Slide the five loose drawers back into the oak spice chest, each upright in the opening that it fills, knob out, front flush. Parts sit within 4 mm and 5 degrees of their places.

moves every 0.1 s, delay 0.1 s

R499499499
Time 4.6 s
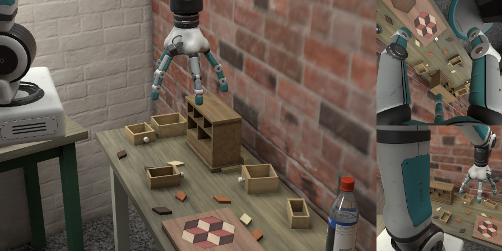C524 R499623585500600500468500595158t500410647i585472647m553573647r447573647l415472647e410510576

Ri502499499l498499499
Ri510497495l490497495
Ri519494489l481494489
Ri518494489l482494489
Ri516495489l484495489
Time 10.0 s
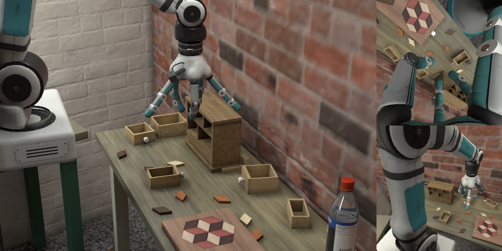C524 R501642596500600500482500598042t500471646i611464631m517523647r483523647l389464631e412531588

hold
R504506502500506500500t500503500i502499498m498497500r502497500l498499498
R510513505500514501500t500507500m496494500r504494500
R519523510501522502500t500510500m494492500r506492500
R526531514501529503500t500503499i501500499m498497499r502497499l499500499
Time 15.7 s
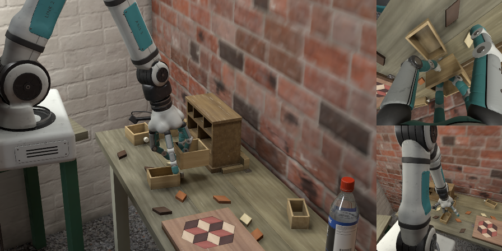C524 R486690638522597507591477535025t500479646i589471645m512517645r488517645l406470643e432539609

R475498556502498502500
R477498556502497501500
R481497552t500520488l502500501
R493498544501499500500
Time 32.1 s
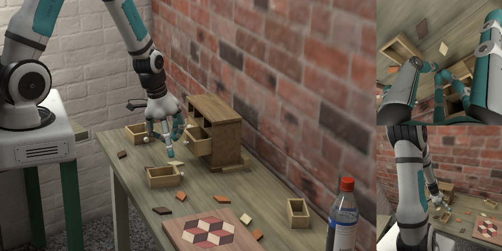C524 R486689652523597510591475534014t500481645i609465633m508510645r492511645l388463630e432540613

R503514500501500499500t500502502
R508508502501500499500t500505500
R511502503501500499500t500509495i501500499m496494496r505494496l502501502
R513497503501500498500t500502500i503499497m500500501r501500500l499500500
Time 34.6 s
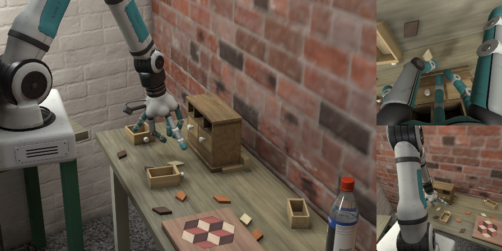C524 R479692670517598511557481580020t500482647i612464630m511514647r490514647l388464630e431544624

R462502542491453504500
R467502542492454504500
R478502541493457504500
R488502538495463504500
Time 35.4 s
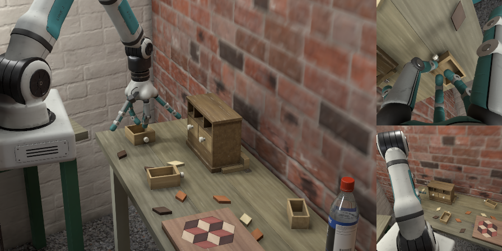C524 R462694699500600500456500590021t500482647i612464630m511514647r489515647l388464630e430555640

hold
hold
hold
R500505500
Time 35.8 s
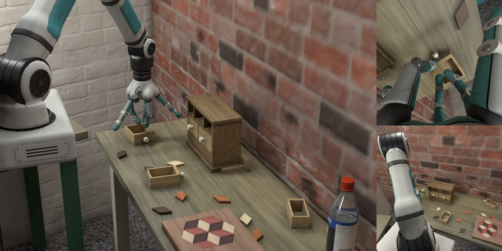C524 R462694699500600500454499589021t500482647i612464630m511514647r489515647l388464630e430555640

R499511500500501499500
R499515500
R499516500t500503500i501499499m499499500r501498500
R499515500t500506500m497496500r503496500
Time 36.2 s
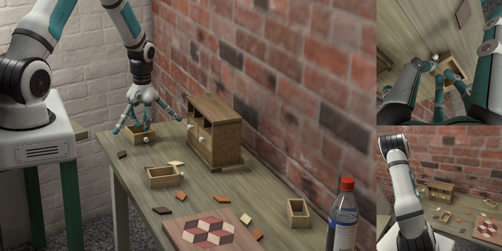C524 R462699700500600500455500589020t500482647i612464630m511514647r489515647l388464630e431558643

R499512500
R500506499t500506500i501500499m497496500r503495500
R500502499t500501500m496496500r503495500
R499502499m497496500r502497500
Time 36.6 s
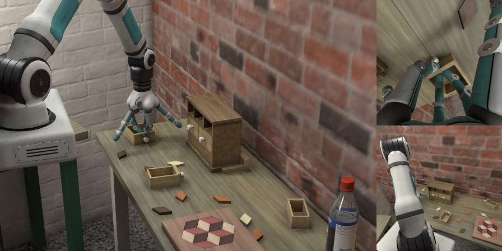C524 R463703700500600500455500589011t500488647i612463630m508511647r492511647l388464630e432560645

Rt500510494i499500500m495493495r505493494l501500500
R499502499500500500500t500519488i497501502m491487489r510487489l503501503
Rt500526482i495502504m487482484r513482484l506502505
R499499498i495502504m488483486l506502505
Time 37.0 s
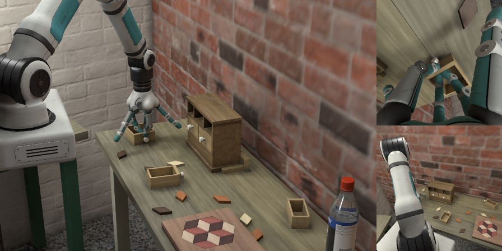C524 R462704700501600500455500589006t500489646i607465634m506509646r494509646l391465633e432560645

R499491499i496501503l506502505
R500482498500502500500i498501501m489483486l506502505
R502471493501509499500i499500500l505502504
R504464486501517499500
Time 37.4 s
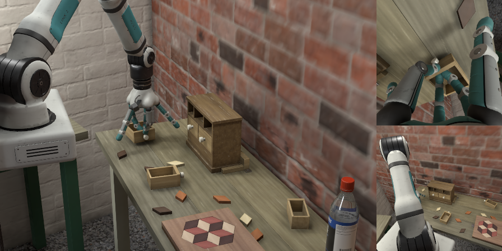C524 R463699700501600500458500591006t500490646i598468641m506509646r494509646l398467638e430556641

R508466476501528500500
R512473468500537500500
R514479465500543501500
R514480464500546501500
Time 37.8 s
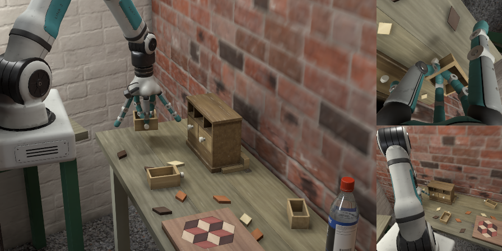C524 R467686689502600500502499600006t500490646i595469643m506509646r494509646l400468640e429547630

R514481463500547500500
R514481464500547500500
R514481464500545500500
R515482466500542499500i504499497m490482486r511482486
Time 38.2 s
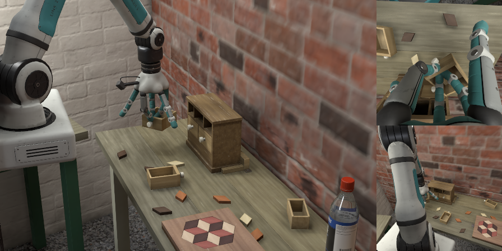C524 R473678674501600500565499576006t500490646i595469643m506509646r494509646l400468640e428541619

R519486474500535499500
R523490484500527499500
R522495494500516499500
R518498501
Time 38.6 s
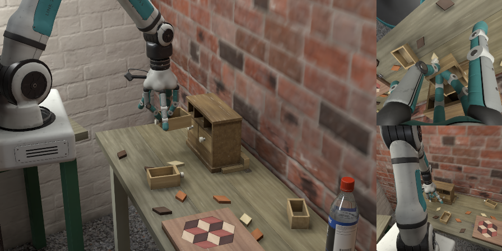C524 R482673665502600500593498537006t500490646i595469643m506509646r494509646l400468640e429540614

R509500502500501500500
hold
hold
hold
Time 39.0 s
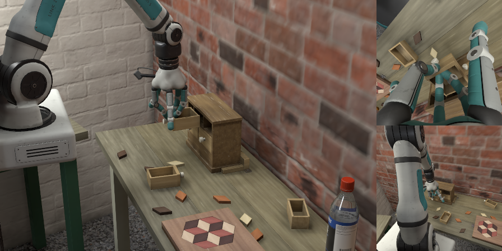C524 R486674666502600500594498535006t500490646i595469643m506509646r494509646l400468640e430540615

Rr510481486
R500499499
R503499500500500499500
R507500500
R509500501
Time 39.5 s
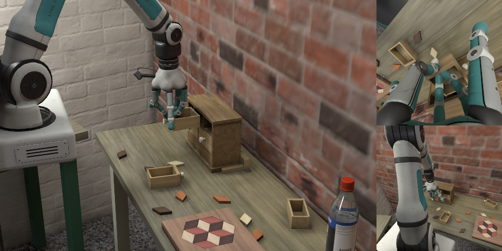C524 R487674666503600500594498535006t500490646i595469643m506509646r494509646l400468640e431541616

R510499503
R514498505
R518499506
R517499505
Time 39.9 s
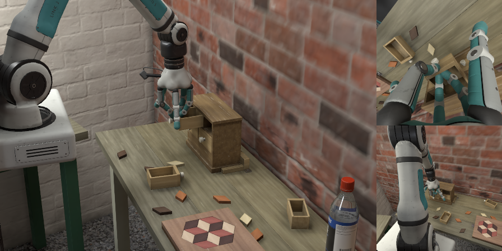C524 R492674668502600500594498535006t500490646i595469643m506509646r494509646l400468640e435543618

R514499504
R508498502
Rm491481486r510481486
hold
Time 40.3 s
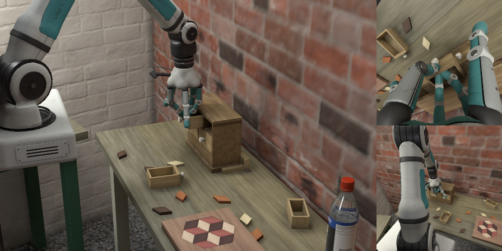C524 R497674670502600500594498535006t500490646i595469643m506509646r494509646l400468640e437545619

hold
R500500499t500518488i504499497m493485490r507485490
Rt500506497i501500499m497495497r503495497
R500499499t500499500i501500500m500501500r500501500
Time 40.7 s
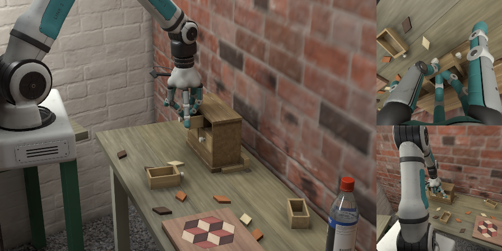C524 R497674670503600500594498535006t500489646i594470644m506509646r494509646l400468640e437545619

R500498499
R499495499t500500499m501500499r500500499
R498492498500500499500t500501499m500499499
R495491497501500497500t500499500i504499498m500500499r499500500l498499498
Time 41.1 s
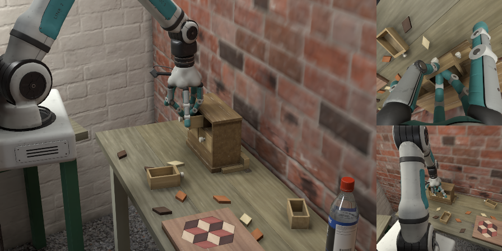C524 R497673670503600500594497535010t500487646i595469643m508511646r493511646l400468640e436544618

R491491496502500496500i503499498r499500500
R483495493503500494500
R476501491503499493500i507497495m500501501l492498494
R474507490503499492500t500499500i512496491m501501501r500501500l492497494
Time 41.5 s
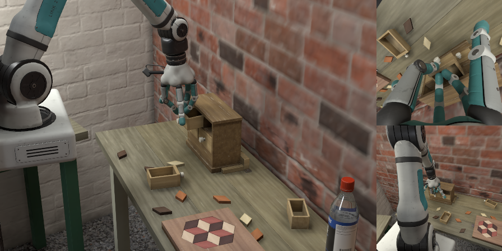C524 R491671667511599503593488535011t500487646i597469642m508511646r492511646l402468641e429540614

R477511491504500493500i510496492l487496489
R484514494504500494500l490497492
R492515496503500495500i504499497l493498494
R499512499502500497500i505499496
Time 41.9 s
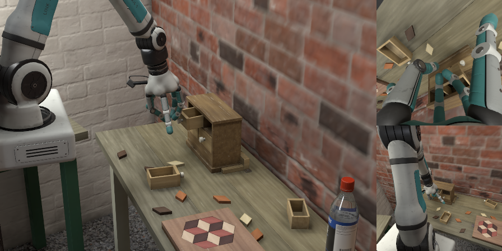C524 R485677665521597508591478534012t500486646i603466637m508511647r492512646l392465634e426538613

R504509501501500498500l496498496
R510503502500500498500
R513498503500500498500i504499497l497499497
R513496504500500498500
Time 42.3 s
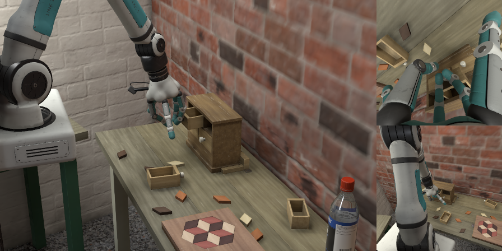C524 R488679666524597509591475534012t500486646i607466635m509511646r492511646l388463630e428539615

R512497504i504499497
R512498504i504498496
R513499503
R512499503
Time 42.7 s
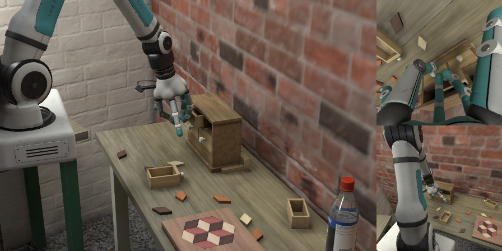C524 R494679669524597509590474534012t500486646i610464631m509511646r492511646l387463629e431541616

R511499503i503499497
R509499503
R507499502
hold
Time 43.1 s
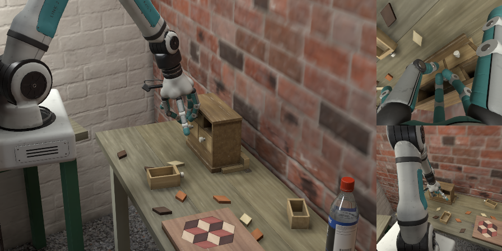C524 R498679670524597509590474534012t500486646i611464631m509511646r492511646l387463629e433542618

hold
hold
hold
R493497496501499501500
R486497492501496501500t500498500m501502500r498502500
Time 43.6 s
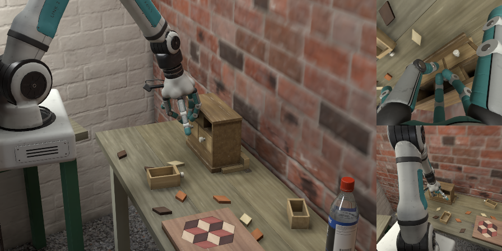C524 R497678670524597509590474535012t500486646i611464631m508511646r492511646l387463629e432542617

R480498485499487501500t500496500m502503500r497503500
R478500481497477502500m502503500
R482503479495470502500
R487505479494466501500
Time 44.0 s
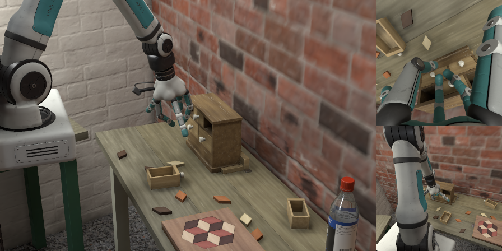C524 R489679663519598512576478561019t500482646i611464631m510514646r489514646l387463629e429539612

R490505481494465501500
R491505482495465502500
R491505482495465502500
R492505481496464502500
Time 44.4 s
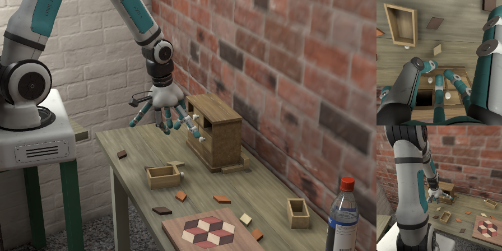C524 R485682655510599512536485592020t500482646i611464631m511514647r489514646l387463629e430538610

R492505481496462503500
R492506480496460503500
R492507480497458502500
R493507480498457502500
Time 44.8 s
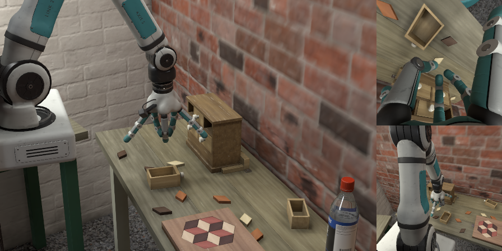C524 R482684647500600510479491597020t500482646i611464631m511514647r489514646l387463629e432539608

R495507480498457501500
R497507481498456500500
R499507483499456499500
R502507484499457498500
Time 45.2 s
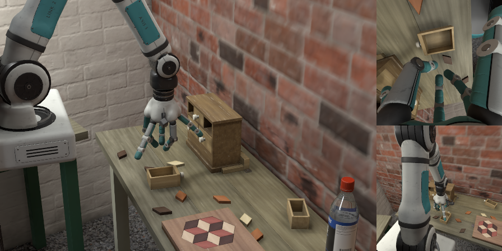C524 R480688640494600505425492565020t500482646i611464631m511514647r489514646l387463629e435540608

R506508486499457498500
R510508487499458497500
R513508490500462497500
R516507493500466497500
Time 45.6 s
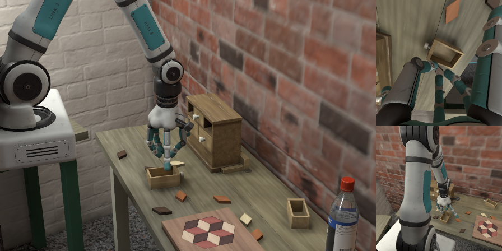C524 R484692634496600502401496510020t500482646i611464631m511514647r489514646l387463629e440542608

R516505495499471496500
R513503497499478496500
R508502498500485498500
hold
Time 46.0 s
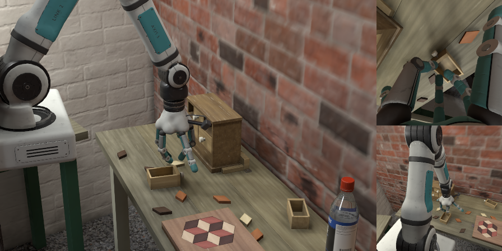C524 R490694633500600500403500476020t500482646i611464631m511514647r489514646l387463629e443544609

hold
hold
hold
R499505500
R498511499500500499500
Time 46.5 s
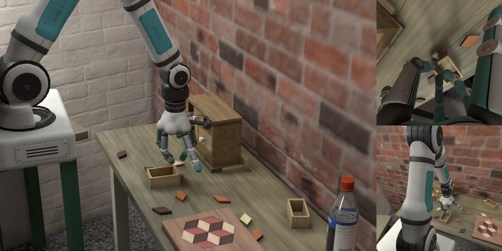C524 R490694633500600500403500475020t500482646i611464631m511514647r489514646l387463629e443545609

R498516499
R498517499t500501500i501500499m499499500r501499500
R499515499t500504500m497496500r503497500
R499511499
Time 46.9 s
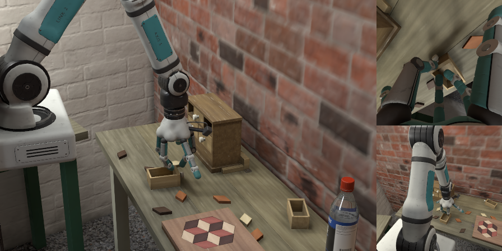C524 R490701633501600500403501475019t500482646i611464631m510514647r489514646l387463629e448549612

R499506499t500504500i502499498m497496500r503496500
R500502499t500504500m497496500r503496500
Rt500504500m497496500r503496500
Rt500501500m500499499r502497500
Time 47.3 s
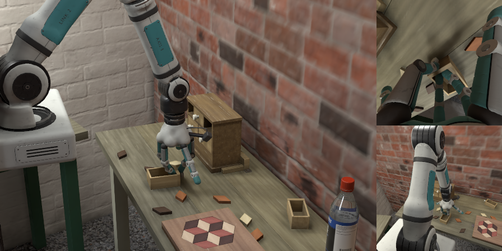C524 R490703634501600500403501475010t500487647i611464631m507511647r492511647l387463629e449549612

Rt500508495i500501500m495492494r505493495l502501502
Rt500517488i497501503m490486488r510486488l505502505
R499499499t500524483i494502505m486481484r513482484l506502505
R499490499i493502506l506502505
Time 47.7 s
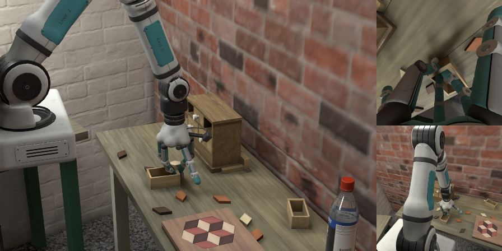C524 R490704634501600500403501475006t500489646i609465633m507509646r494509646l390464631e449550612

R499481499500502500500t500522484i493502505m487482486r512483486l506502505
R498472500501512499500i494502505l506502505
R496467501501524499500i495502504l506502504
R494471503501535500500i495502504l506502504
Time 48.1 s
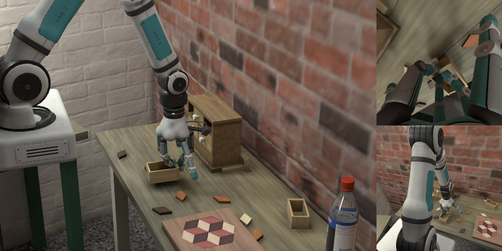C524 R490695634502600501401502487006t500489645i602467638m506509646r494509646l397467637e441543608

R493480504501542502500i498501502l506502504
R494487504500546502500l507502504
R495488505500548502500
R495489505500549501500
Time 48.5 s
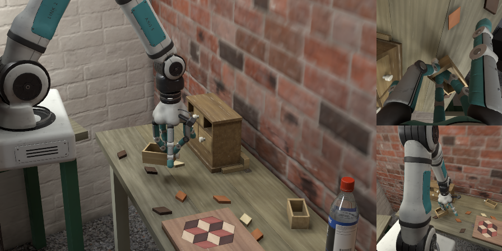C524 R487687636501600500412500548005t500489645i598469641m506509646r494509646l404469642e436540607

R495489505500550501500t500521485l504501502
R496489505500549500500
R497488506501549500500l504501502
R498488506501549500500
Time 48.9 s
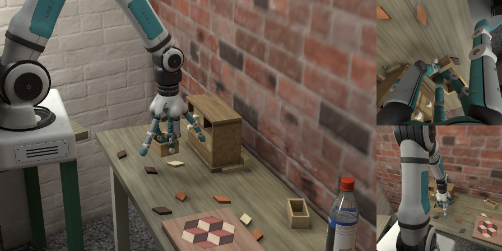C524 R485683639500600500466500594005t500489645i597469642m506509646r494509646l408470644e432538606

R498489505501549500500
R498489505500549500500
R499489506501549500500
R501489507501548499500
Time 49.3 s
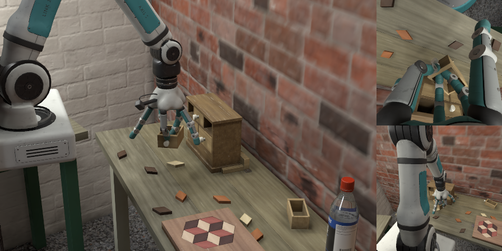C524 R485678642501600500538499593005t500489645i597469642m506509646r494509646l410471645e429537605

R502489507501547500500
R506490508502543500500
R511492509502536499500
R514496508501523500500
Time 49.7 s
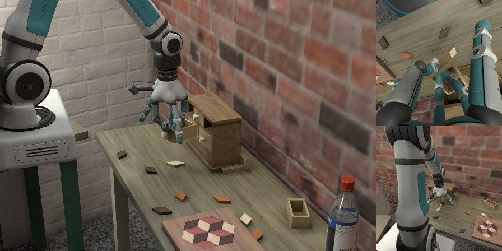C524 R487674645502600502587497550005t500489645i597469642m506509646r494509646l410471645e428537606

R515499506500511500500
R510500503
hold
hold
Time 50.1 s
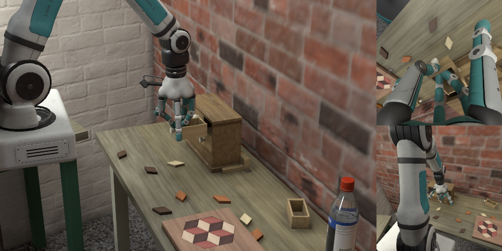C524 R492674648502600501593498536005t500489645i597469642m506509646r494509646l410471645e431538607

hold
R504499499501500499500
R507500500502501499500
R509500501
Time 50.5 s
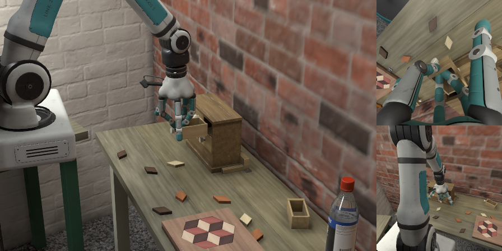C524 R493674648503600502593497536005t500489645i597469642m506509646r494509646l410471645e432538607

R511499503
R515499505
R518499506
R518499505
